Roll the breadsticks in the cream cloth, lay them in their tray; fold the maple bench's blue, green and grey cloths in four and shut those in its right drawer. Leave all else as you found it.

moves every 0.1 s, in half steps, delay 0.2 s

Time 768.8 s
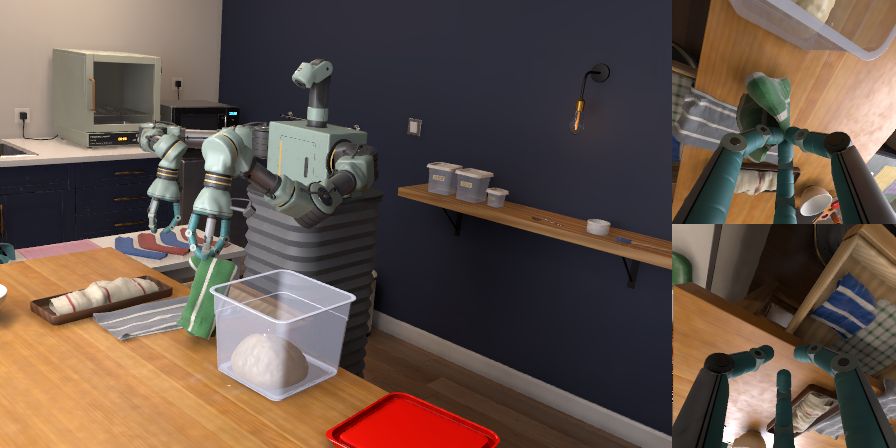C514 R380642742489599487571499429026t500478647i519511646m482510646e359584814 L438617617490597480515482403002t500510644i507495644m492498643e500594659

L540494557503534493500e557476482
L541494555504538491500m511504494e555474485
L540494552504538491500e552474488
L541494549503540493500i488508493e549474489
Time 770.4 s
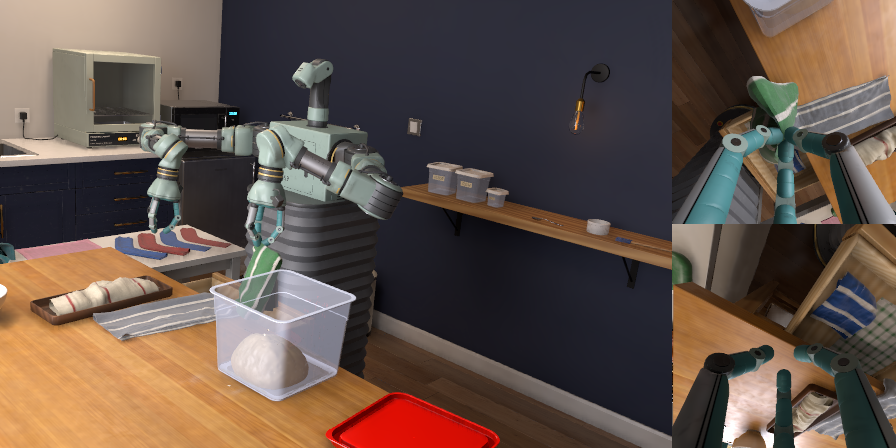C514 R380642742489599487571499429026t500478647i519511646m482510646e359584814 L467617649492599491432488428002t500509645i507494644m492498643e538585655

L552514542501542496500
L545516537501536496500
L540518535501532496500
L533524530501528496500
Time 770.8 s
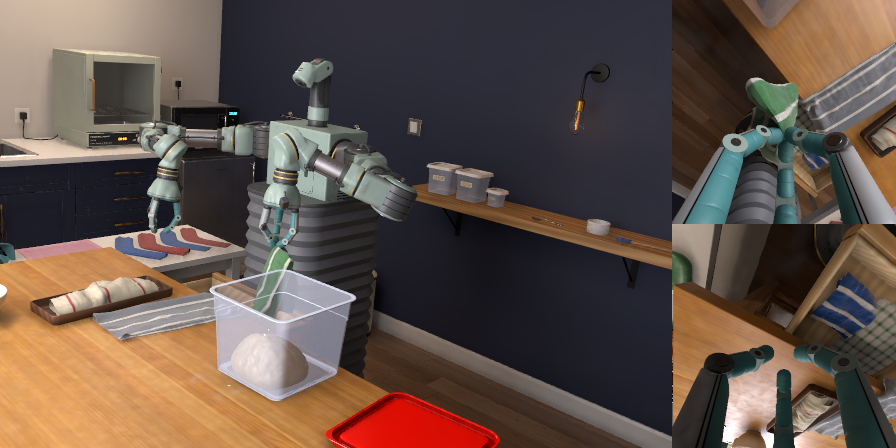C514 R380642742489599487571499429026t500478647i519511646m482510646e359584814 L476620656493599492416490447001t500509645i507494644m492498643e547586656

L528534528500524496500
L525550525500520496500
L521566523500516496500
L519580523498514495500
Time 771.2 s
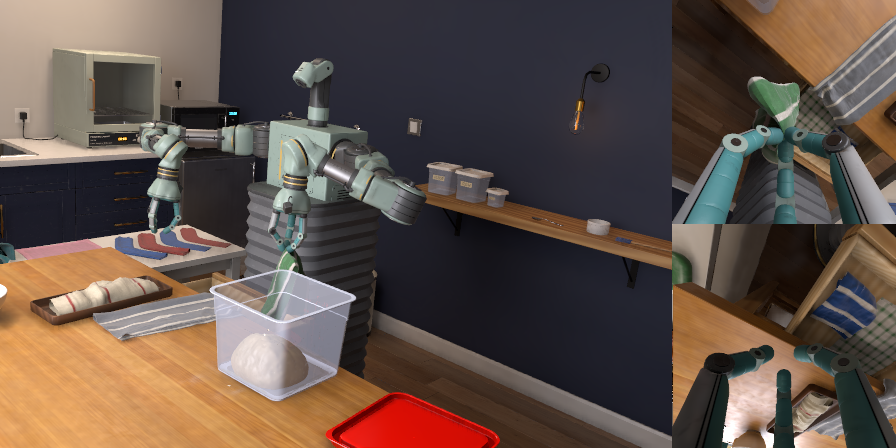C514 R380642742489599487571499429026t500478647i519511646m482510646e359584814 L481625661494600494408492461001t500509645i507494644m492498643e551589658

L515590521498514495500
L512592518496512494500
L509588516496508494500
L499580519494504493500
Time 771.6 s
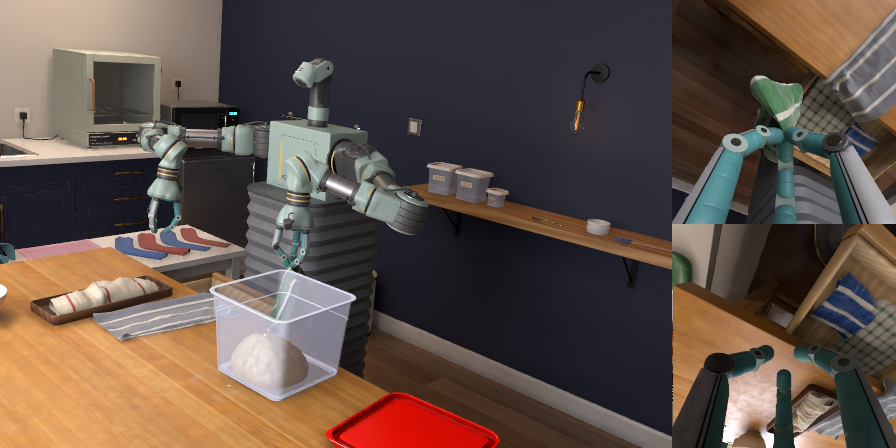C514 R380642742489599487571499429026t500478647i519511646m482510646e359584814 L484638664496600494405494468001t500509645i507494644m492498643e553597660

L488570525492502493500
L474562537489500489500
L461558549484500487500
L449554559481500484500
